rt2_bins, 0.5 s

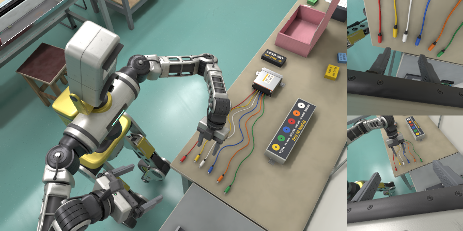R 363 -184 413, 25 78 -57, 95 -30 1, 110. L 406 127 109, -4 -38 -93, 99 -11 0, 58. Base. Camera 611 -349 1163, -32 44 -84, 86 50 -7

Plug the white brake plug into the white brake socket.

0 128 128 128 128 128 128 0 125 125 98 94 131 129 192 128 128 128
